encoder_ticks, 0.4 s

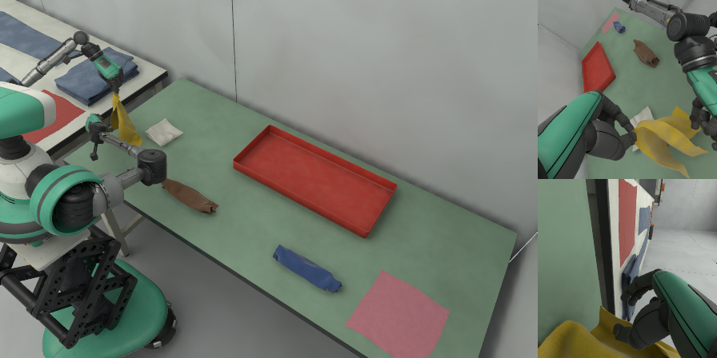R joints 78 3 -97 90 20 -35 -2, 459 263 95, 75 23 -62, -26 96 5, 36, tips 15 21 124, 24 72 125, 6 72 125, -10 40 66, -21 39 59. L joints 76 49 -46 80 103 -93 -64, 542 239 251, 12 -1 -99, 2 100 0, 0, tips 16 -41 122, 17 -55 124, 7 -45 63, -10 -43 56, -22 -42 51. Torso joints 253. Base. Camera -218 -1026 1274, 55 36 -76, 58 -82 3
2933,2078,944,3073,2275,1655,2029,36,15,21,124,24,72,125,6,72,125,-10,40,66,-21,39,59,2911,2609,1529,2963,3216,989,1323,0,16,-41,122,17,-55,124,7,-45,63,-10,-43,56,-22,-42,51,253,0,0,2048

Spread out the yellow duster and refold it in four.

2931,2069,941,3043,2280,1674,2023,36,15,21,124,24,72,125,6,72,125,-10,39,66,-21,39,60,2911,2609,1529,2962,3216,989,1323,0,20,-73,105,23,-23,105,7,-45,63,-10,-43,55,-22,-42,51,253,0,0,2048
